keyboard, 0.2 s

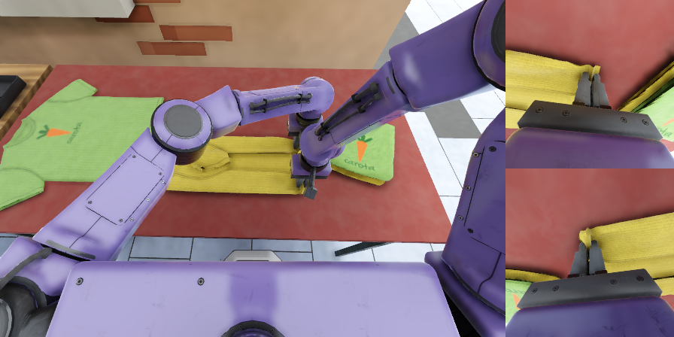R 148 571 259, 0 100 0, -100 0 2, 8. L 153 571 398, 1 100 0, 100 -1 -2, 7. Base. Head 0 62. Camera 589, 0 88 47, 100 0 0

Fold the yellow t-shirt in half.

R> d2 r12 l2 x2 L> d3 r11 l2 x2
